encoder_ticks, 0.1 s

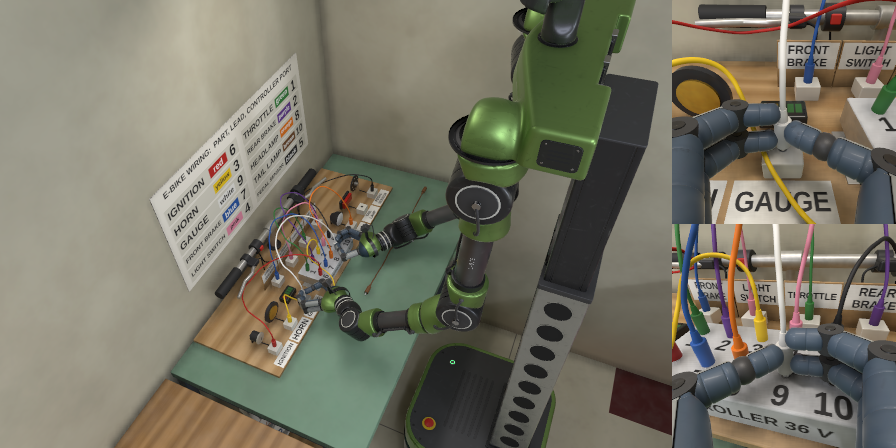R joints -13 -1 56 116 -46 -40, 562 -31 63, 96 24 -13, 25 -97 6, 2, tips 0 -9 127, 12 10 131, -12 11 132. L joints 5 -5 62 104 -46 -29, 571 174 49, 98 0 -22, -2 -100 -8, 3, tips 0 9 127, 12 -11 131, -12 -11 131. Torso joints 767. Base. Camera -56 1001 1390, 35 -60 -72, -90 -44 -7
1896,2039,2684,3370,1520,1594,2,0,-9,127,12,10,131,-12,11,132,2105,1994,2755,3234,1519,1723,3,0,9,127,12,-11,131,-12,-11,131,767,0,0,2048

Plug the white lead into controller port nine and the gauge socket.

1897,2054,2639,3390,1508,1565,0,0,4,118,12,-2,123,-12,-2,123,2105,2008,2713,3256,1513,1691,0,0,-3,119,12,2,124,-12,2,123,766,0,0,2048
